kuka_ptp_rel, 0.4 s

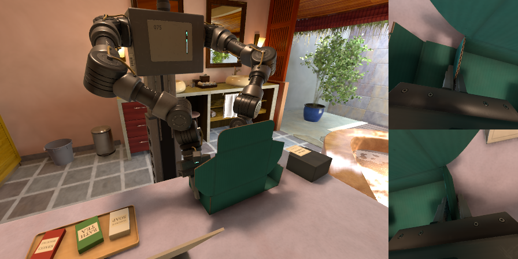R joints 69 13 -111 76 -46 -38 -32, 595 -106 36, 46 0 -89, -2 -100 -1, 23. L joints 73 9 -122 71 -40 -29 -29, 608 116 18, 44 -1 -90, 0 -100 0, 3. Torso joints 869. Base. Camera 983 -333 455, -82 43 -39, 47 88 -1

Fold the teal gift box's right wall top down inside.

R: PTP_REL {A1 -0.91, A2 -0.14, A3 -0.83, A4 -1.52, A5 2.00, A6 0.38, A7 -1.39}
R: GRIP(22.2)
L: PTP_REL {A1 -0.01, A2 0.17, A3 -0.06, A4 0.08, A5 0.19, A6 0.03, A7 -0.11}
L: GRIP(3.7)
SET_base({forward 0.1, left 0.0, turn_left -0.05})
